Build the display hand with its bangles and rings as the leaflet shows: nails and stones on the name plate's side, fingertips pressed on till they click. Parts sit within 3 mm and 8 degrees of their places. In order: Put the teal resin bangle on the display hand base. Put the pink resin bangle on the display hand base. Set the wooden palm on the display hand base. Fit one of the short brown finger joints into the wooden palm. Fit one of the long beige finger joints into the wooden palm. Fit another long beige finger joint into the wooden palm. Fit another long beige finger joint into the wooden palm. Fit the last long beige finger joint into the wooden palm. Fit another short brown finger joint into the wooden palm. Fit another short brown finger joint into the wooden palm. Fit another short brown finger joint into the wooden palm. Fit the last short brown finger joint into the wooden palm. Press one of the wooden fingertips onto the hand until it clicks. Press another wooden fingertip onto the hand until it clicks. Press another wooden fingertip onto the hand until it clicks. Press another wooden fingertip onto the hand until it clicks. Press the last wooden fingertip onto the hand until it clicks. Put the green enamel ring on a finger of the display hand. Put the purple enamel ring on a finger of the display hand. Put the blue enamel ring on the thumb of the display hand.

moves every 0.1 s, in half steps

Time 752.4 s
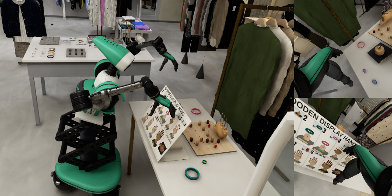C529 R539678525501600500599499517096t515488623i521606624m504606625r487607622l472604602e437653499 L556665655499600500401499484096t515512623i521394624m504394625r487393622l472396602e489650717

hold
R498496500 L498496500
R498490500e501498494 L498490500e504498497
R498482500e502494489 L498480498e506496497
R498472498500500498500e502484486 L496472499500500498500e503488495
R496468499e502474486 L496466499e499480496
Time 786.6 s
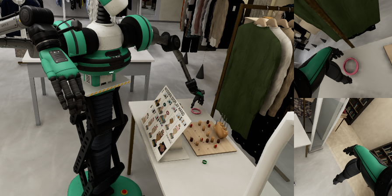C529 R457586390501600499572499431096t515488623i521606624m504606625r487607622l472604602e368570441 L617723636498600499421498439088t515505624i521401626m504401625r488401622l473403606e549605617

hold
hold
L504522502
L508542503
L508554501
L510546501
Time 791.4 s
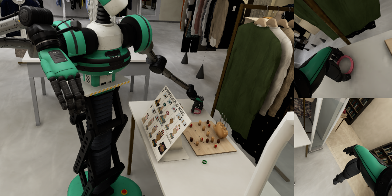C529 R457586390501600499572499431096t515488623i521606624m504606625r487607622l472604602e368570441 L620734637500600500421500439069t515493625i521409625m504408625r488415621l474416611e533637605

L497512494498500504500e499518472
L497512494e501518470
Le503516470
L497512494498502502500e505512470
Le509510469
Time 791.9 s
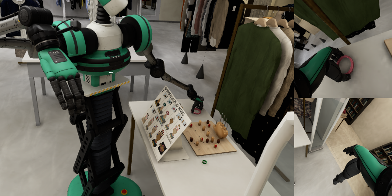C529 R457586390501600499572499431096t515488623i521606624m504606625r487607622l472604602e369570441 L619734637500600500421500439069t515493625i521409625m504408625r488415621l474416610e532641599

L497510492
L499502494e498510484
L498490496498502504500
L500474498498510504500
L500454502500520502500
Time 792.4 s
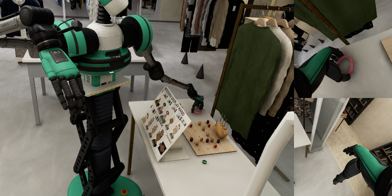C529 R458586390501600499572499431096t515488623i521606624m504606625r487607622l472604602e368570441 L619731636498600499418498443069t515493625i522409625m504409625r488416621l474415610e529644596

L500434504500528500500t502467495i498521499r500501500
L496426502498534500500
L492428497498538500500
L487438491498540500500
L477452484498540500500
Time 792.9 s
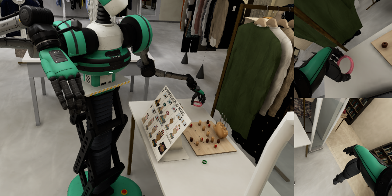C529 R457586390501600499572499431096t515488623i521606624m504606625r487607622l472604602e368570441 L617714635498600500404498470069t515493625i521409625m504409625r488416621l473415610e517645605

L470462479498538500500
L460472474500538500500
L456478472500538500500
L453482469498538500500
L455484470498538500500
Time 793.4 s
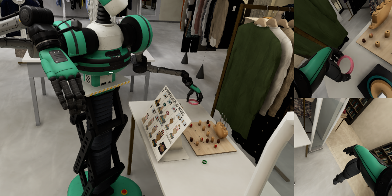C529 R457586390501600499572499431096t515488623i521606624m504606625r487607622l472604602e369570441 L606708628498600501400498503069t515493625i521409625m504409625r488416621l473415610e504643613

L455482470498540500500
L455482470498540500500
L455482470498538500500
L455482470498538500500
L455482470498538500500
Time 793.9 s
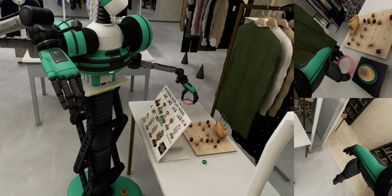C529 R457586390501600499572499431096t515488623i521606624m504606625r487607622l472604602e369570441 L595704620499600501407499537069t515493625i521409625m504409625r488416621l473414610e494639618

L454482472500538502500
L457482470500538502500
L456484472500538500500
L460492474498534500500
L470500479498528500500
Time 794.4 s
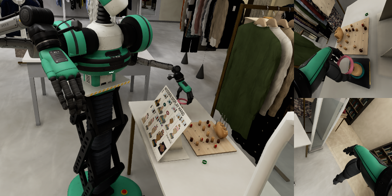C529 R457586390501600499572499431096t515488623i521606624m504606625r487607622l472604602e369570441 L584701613499600501423499564069t515493625i521409625m504409625r488416621l473414610e487635622

L483512486498516502500
L492516495500506502500
L498512500
hold
hold
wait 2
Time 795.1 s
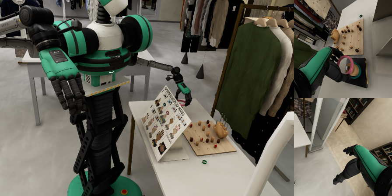C529 R457586390501600499572499431096t515488623i521606624m504606625r487607622l472604602e369570441 L582703612499600501426498567069t515493625i521409625m504409625r488416621l473414610e487635622

L499506506
L497512510
L497510508
L498506504
L500508500
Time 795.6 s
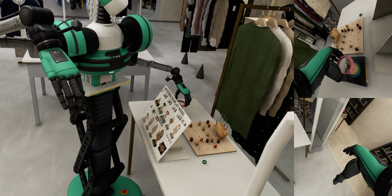C529 R457586390501600499572499431096t515488623i521606624m504606625r487607622l472604602e369570441 L582705614499600501426498567069t515493625i521409625m504409625r488416621l473414610e487635621

L500516500
L500528500
L500540500
L500550498
L500556498
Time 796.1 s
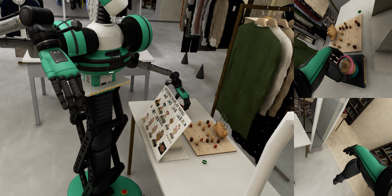C529 R457586390501600499572499431096t515488623i521606624m504606625r487607622l472604602e368570441 L582715613498600501426498567069t515493625i521409625m504409625r488416621l473414610e490638619

L500550500
L500542500
L500528500
L500518500
L500510500i499521499m500512498r500500501l499499499
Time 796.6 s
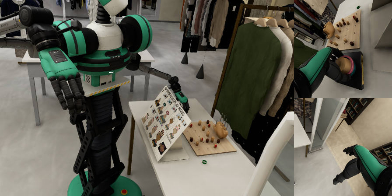C529 R457586390501600499572499431096t515488623i521606624m504606625r487607622l472604602e369570441 L582722614499600501426499567069t516494625i521410625m504409625r488416621l473414610e493640616

L500508500500502500500
hold
Lm501510499r500503500
hold
L498506500
L494506501r500499500
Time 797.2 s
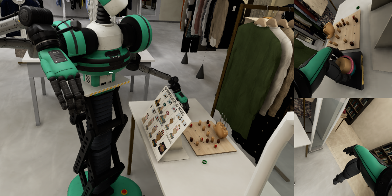C529 R457586390501600499572499431096t515488623i521606624m504606625r487607622l472604602e368570441 L582722613500600501426499568069t516494625i521410625m504410624r487416622l473417611e493641616

hold
L494506501r500501500
Lr501503500
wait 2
Lt500483499i500510500m500506500r500501500l500498499
Lt500499500i499500500m500501500r499500500l500499500
Lt500501500i500499500m500499500r500499500
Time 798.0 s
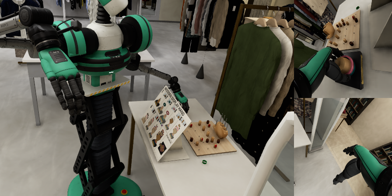C529 R457586390501600499572499431096t515488623i521606624m504606625r487607622l472604602e369570441 L581723614500600501426499568071t515495624i521409625m504409624r487415622l474417611e492640616

Lt500501500i500499500m500498500r500498500l499497499
L498504502t500501500i500498500m500498500r500497500l500497499
Lt500502500i500498500m500498500r500497500l500496499
Lt500509500i500493500m500493500r500489500l500492498
Lt500507500i500495500m500495501l500492498
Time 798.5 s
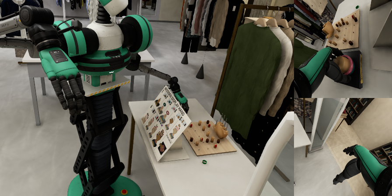C529 R457586390501600499572499431096t515488623i521606624m504606625r487607622l472604602e369570441 L581723614499600501426499568080t515500624i521404625m504404625r487409622l474413610e492641616

Li500499500m500498501l499492497
Ll499492497
hold
hold
R508510521504500502500t500505501i500495501m500494500r500495500l500496502 L500474500
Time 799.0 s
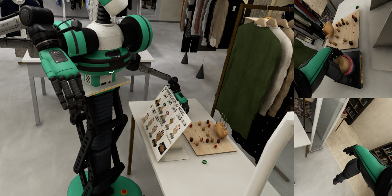C529 R457586390501600499572499431096t515488623i521606624m504606625r487607622l472604602e369570441 L581723614499600501426499568086t515504624i521403625m504402625r487402622l472403606e492641616

R516520542510502505500t500511501i500489501m500489500r500489500l500492504 L500446500
R526534567515502507500t500511501i500488501m500488500r500488500 L500416502
R532540583517502508500t500513500i500488500m500488500r500488500l500495502 L502404500498498500500t500497500i500504500m500502500r500502500l500502501
R535546594519502510500t500512500i500489500m500488500r500488500l501494503 L513410495492488503500t500491500i500509500m500508500r500507500l500507503
R537546594521502510500t500512500i500489500m500488500r500488500l501490503 L525430486482480504500t500488500i500513500m500512500r500511500l500510503
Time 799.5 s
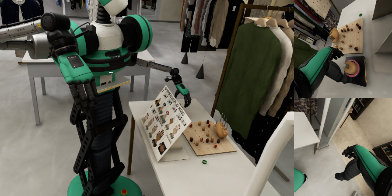C529 R464595407495599511571511430068t515505624i521588626m504589625r488589622l472595607e371573438 L582704613499600499425499566079t515500625i521408625m504405625r487405622l472405607e487635621

R537546594521502510500t500513500i500489500m500488500r500488500l500486502 L547462474475474506500t500489500i500513500m500512500r500511500l500511502
R539546592521502510500t500511500i500489500m500488500r500488500l500485501e565586448 L564488464475472506500t500489500i500506500m500512500r500511500l500506501
R537548592521504510500t500510500i500488500m500488500r500488500l500488500 L572504457475470506500t500496500i500505500m500505500r500504500l500505500
R539548594521502510500t500509500i500494500m500495500r500495500l500494500 L574506457476470504500t500497500m500504500r500505500l500504500
R537548596521502512500t500502500i500495500m500495500r500495500l500495500 L572506457474470504500t500501500i500501500m500501500
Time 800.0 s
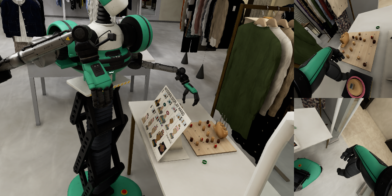C529 R474606431488595529567529432034t515522625i521571626m504571625r488571622l472575609e386591427 L596700604496597478411507545052t515488625i521421625m504420626r487418622l473418609e497639618

R537546596523502510500t500503500l500496500e571542475 L570504456474470504500t500493499i500503500m500503499
R535546594521502510500t500502499i500496499e564530482 L568504456475470506500t500499500i500501500m500501500
R535548594521502510500t501510498i500494499m500497499e560520484 L569506454475470506500t500494500i500503500m500502500
R537548596521502510500t500501500i500499500m500499500e564526486 L570504456476470504500t500501500i500499500m500500501
R535550594521504510500i500502501m500501500 L569508454476470504500
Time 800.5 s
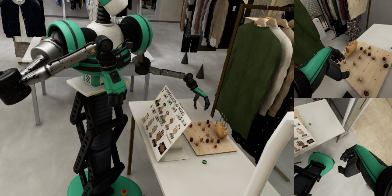C529 R483618456481587546563547438022t516529623i521565625m504567625r488569622l472571609e403600421 L614702591500590455402509519045t515483624i521423625m504422625r487421622l473419609e510644609

R537546594521504510500m500501500e569534494 L570504456476470504500m500499500
R537548594521504510500i500502500e568526498 L569506454476470504500
R537548596521502510500 L568506456476470504500
R535548596521502508500 L566506456476470504500
R535548596521504508500 L562504460478472504500
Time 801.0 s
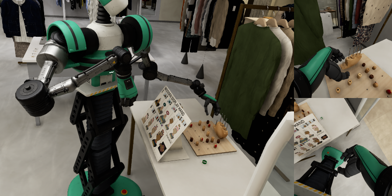C529 R493630480475575561557563447028t515525624i521568625m504568625r488569622l472571609e422609422 L631703580510578438401506491048t515485624i521421625m504421626r487421622l473419609e522647598

R535548594521504510500 L554504465482476504500
R535548594521504510500 L539504474488484503500
R535548596521504508500 L524502484492490501500
R535548596519504508500 L511500493496494500500
R535548596519502508500
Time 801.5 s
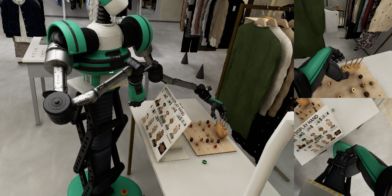C529 R502642504471560575550576458028t515525624i521569625m504568625r488569622l472571609e438621430 L640703573517571431403502478049t515485624i521421625m504421626r487421622l473419609e529646592

R535548596521502510500
R537548596521504510500
R537550594521506508500
R537550594519504508500
R535550594519504508500
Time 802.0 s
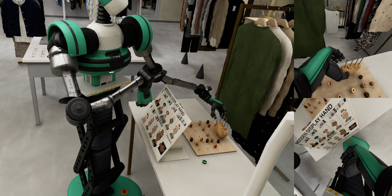C529 R511654529468543584542586472028t515525624i521569625m504568625r488569622l472571609e450632444 L640703573517571432403502477049t515485624i521421625m504421626r487421622l473419609e529646592

R535548596521504508500
R537550596521504508500
R537550594521504510500
R535550594519506510500
R534546590519506508500e532508563
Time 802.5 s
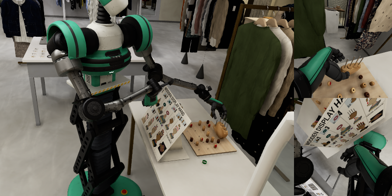C529 R521665553467524591534593488028t515525624i521569625m504568625r488569622l472571609e458640462 L640703573517571432403502477049t515485624i521421625m504421626r487421622l473419609e529646592

R531540577516504505500e538492542
R527534559514504505500e540482526
R519524538e529486517
R512514521506504503500e517488510
R505506509502502500500
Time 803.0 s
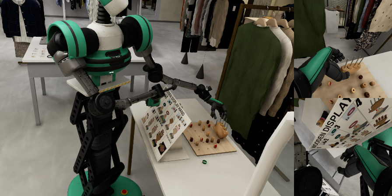C529 R526672568468513594529596497028t515525624i521569625m504568625r488569622l472571609e466638470 L640704573517571432403502477049t515485624i521421625m504421626r487421622l473419609e529646592

hold
hold
hold
L500500500
hold
L504508496
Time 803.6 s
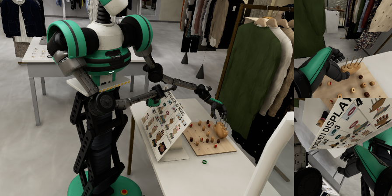C529 R527673568468513594530595497028t515525624i521569625m504568625r488569622l472571609e466637470 L640704573517571432403502477049t515485624i521421625m504421626r487421622l473419609e529646591

L511520489
L516530483500500502500
L514532479
L512528477
L508526475
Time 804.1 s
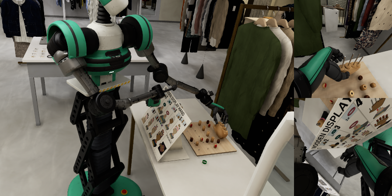C529 R527673568468513594530595497028t515525624i521569625m504568625r488569622l472571609e466637470 L644711569517571431403501477049t515485624i521421625m504421626r487421622l473419609e536643587

L506524474
L506526474
L506524476
L506518482
L503512488
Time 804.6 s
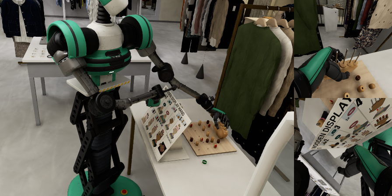C529 R527673568468513594530595497028t515525624i521569625m504568625r488569622l472571609e466637470 L645717563517571431403501477049t515485624i521421625m504421626r487421622l473419609e543640581

hold
hold
hold
Lt500494500i500505500m500506500r500506500l500505500
Lt500489500i500511500m500512500r500512500l500511500
Lt500488500i500512500m500512500r500513500l500511500
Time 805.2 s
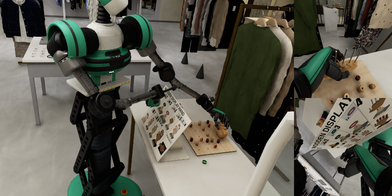C529 R526673568468513594530595497028t515525624i521569625m504568625r488569622l472571609e466637470 L645717563517571431403501477038t515480624i521427625m504427626r487427622l472425609e544639581

Lt500490500i500511500r500506499l500510500
Lt500503500i500505500m500506500r500505499l500505500
Lt500500499i501500500m500501500r500505500l500505500
Lt501487496i500505498m500503498l500504500
Lt503473492i500511496m500505497
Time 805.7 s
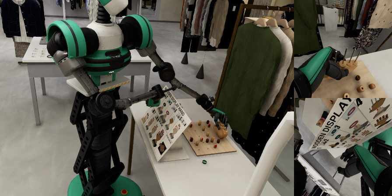C529 R527673568468513594530595497028t515525624i521569625m504568625r488569622l472571609e466637470 L645717563517571431403501477025t515475624i521435625m504435625r487437622l472436609e544639581

Lt503468489i499516495m501508497r501506498
Lt503471490i499516495m501508497r501507497
Lt502470489i499517494m501509497l500501500
hold
Lt502471489r501505498
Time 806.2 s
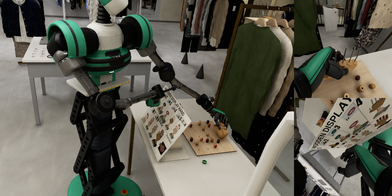C529 R527673568468513594530595497028t515525624i521569625m504568625r488569622l472571609e466637470 L645717563517571431403501477022t516473624i521436625m504436625r488437622l472438610e544639581

Lt502472490i500515495m500508497
Lt502473491i500514496
L500496500t501475492i499513496m500507498
L500486500t501476492m500506498r500504499
L500474500t501478493i499512496
L500466500t501479494
L500464500t501480494i500511497m500506498
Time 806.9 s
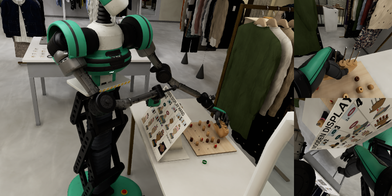C529 R527673568468513594530595497028t515525624i521569625m504568625r488569622l472571609e466637470 L645713563517571432403501477023t515473624i520436625m504436625r487437622l472438610e539642582

L498472500
L500480500m500505498
L500490500
Lt501478493i500512496m501506498
hold
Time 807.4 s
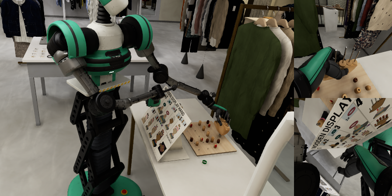C529 R527673568468513594530595497028t515525624i521569625m504568625r488569622l472571609e466637470 L645709563517571431403501477023t515473624i521435625m504436625r487437622l472438610e536644584

hold
L498494502
L496490504
L485486511
L476486518
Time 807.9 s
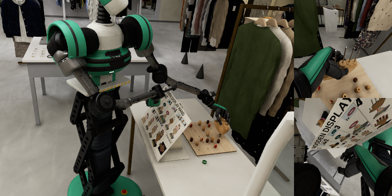C529 R527673568468513594530595497028t515525624i521569625m504568625r488569622l472571609e466637470 L644708563517571431403501477023t516473624i521436625m504436625r487437622l472438610e534645585

L480490516
hold
hold
hold
hold
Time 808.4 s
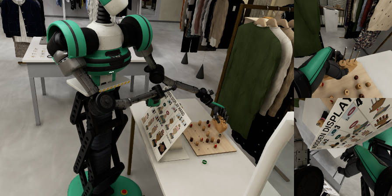C529 R527673568468513594530595497028t515525624i521569625m504568625r488569622l472571609e466637470 L642707566517571431403501477023t516473624i521436625m504436625r487437622l472438610e531646587

hold
hold
Le498496520
L500498502e500488540
Le503482551
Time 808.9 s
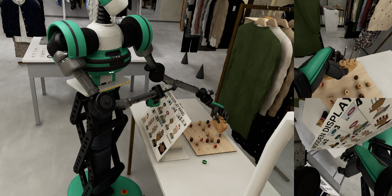C529 R527673568468513594530595497028t515525624i521569625m504568625r488569622l472571609e466637470 L642706565517571431403501477023t516473624i521436625m504436625r487437622l472438610e531645591

L500498504500500498500e505478549
Le508474545
Lt500477493r500505498e512472539
L500498502e515470536
Le514476525
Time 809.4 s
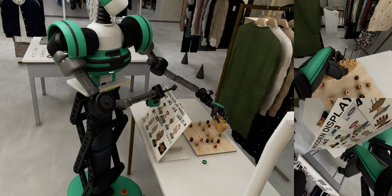C529 R527673568468513594530595497028t515525624i521569625m504568625r488569622l472571609e466637470 L642706565517571431403502477023t515473624i521436625m504436625r487438622l472438610e534639601

L500498504500498500500
hold
L498498500
hold
hold
L470490523
